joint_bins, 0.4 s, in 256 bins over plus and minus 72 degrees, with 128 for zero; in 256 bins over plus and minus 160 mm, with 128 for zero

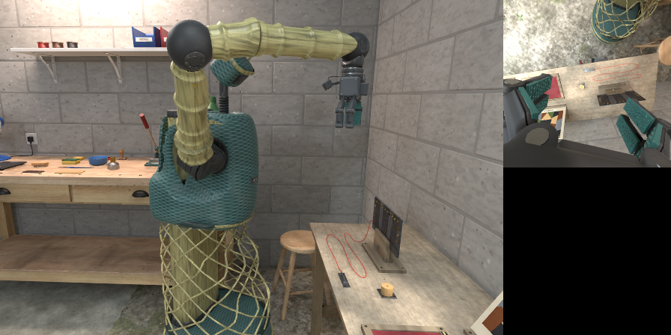R joints 151 39 56 105 -46 -90 52, 614 -169 1239, 0 0 -100, 0 100 0, 112. Torso joints 545. Base. Camera 808 -1185 1326, -45 86 -22, 89 46 0

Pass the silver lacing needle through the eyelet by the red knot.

128 128 128 128 128 128 128 255 128 112 126 150
